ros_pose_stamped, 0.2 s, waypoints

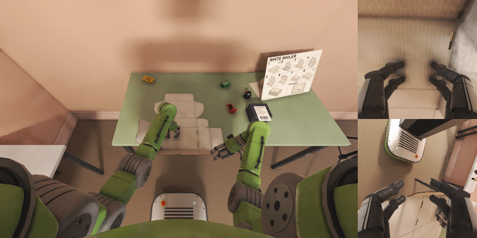R 351 -216 67, -17 53 -83, -27 78 56, 53, tips 18 -34 146, 18 35 146, -18 35 146, -18 -34 147. L 507 55 17, 1 0 -100, 1 100 0, 52, tips 18 34 147, 18 -34 146, -18 -34 146, -18 34 146. Base. Head 0 57. Camera 99 -1 824, 54 0 -84, 0 -100 0
right_pose: {position: {x: 0.3507, y: -0.2157, z: 0.0674}, orientation: {x: 0.157, y: -0.943, z: -0.290, w: 0.042}}
right_gripper: {position: 0.0533}
right_thumb: {thumb_x: 0.0183, thumb_y: -0.0343, thumb_z: 0.1462}
right_index: {index_x: 0.0184, index_y: 0.0349, index_z: 0.1463}
right_middle: {middle_x: -0.0184, middle_y: 0.0346, middle_z: 0.1461}
right_ring: {ring_x: -0.0184, ring_y: -0.0345, ring_z: 0.1466}
left_pose: {position: {x: 0.5068, y: 0.0553, z: 0.0173}, orientation: {x: 0.003, y: 1.000, z: -0.001, w: 0.006}}
left_gripper: {position: 0.0524}
left_thumb: {thumb_x: 0.0185, thumb_y: 0.0344, thumb_z: 0.1466}
left_index: {index_x: 0.0184, index_y: -0.0340, index_z: 0.1460}
left_middle: {middle_x: -0.0184, middle_y: -0.0341, middle_z: 0.1462}
left_ring: {ring_x: -0.0184, ring_y: 0.0343, ring_z: 0.1462}
base: {forward: 0.0000, left: 0.0000, turn_left: 0.000}
head: {pan: 0.000, tilt: 0.999}

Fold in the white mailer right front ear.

right_pose: {position: {x: 0.3765, y: -0.2173, z: 0.0429}, orientation: {x: 0.165, y: -0.943, z: -0.285, w: 0.049}}
right_gripper: {position: 0.0532}
right_index: {index_x: 0.0184, index_y: 0.0354, index_z: 0.1467}
right_middle: {middle_x: -0.0184, middle_y: 0.0343, middle_z: 0.1464}
right_ring: {ring_x: -0.0184, ring_y: -0.0344, ring_z: 0.1466}
left_pose: {position: {x: 0.5028, y: 0.0573, z: 0.0062}, orientation: {x: 0.003, y: 1.000, z: -0.001, w: 0.002}}
left_gripper: {position: 0.0517}
left_thumb: {thumb_x: 0.0185, thumb_y: 0.0344, thumb_z: 0.1470}
left_index: {index_x: 0.0184, index_y: -0.0345, index_z: 0.1465}
left_middle: {middle_x: -0.0184, middle_y: -0.0336, middle_z: 0.1470}
left_ring: {ring_x: -0.0184, ring_y: 0.0336, ring_z: 0.1464}
base: {forward: -0.0004, left: -0.0001, turn_left: 0.000}
